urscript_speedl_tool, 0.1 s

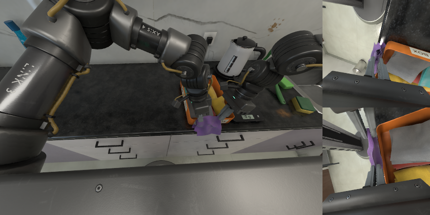R 268 422 234, -28 93 -23, -8 22 97, 4. L 171 421 228, 30 93 -20, -2 22 98, 10. Base. Head -3 56. Camera 522, 0 83 56, 100 0 0

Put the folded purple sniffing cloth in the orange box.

speedl(in_tool([0.000, 0.072, 0.007, 0.00, 0.00, 0.00]), a=5) # right
rq_move(255) # right
speedl(in_tool([0.009, 0.076, -0.002, 0.00, 0.00, 0.00]), a=5) # left
rq_move(242) # left
set_base([0.000, 0.000, 0.00])
set_head([0.00, 0.00])
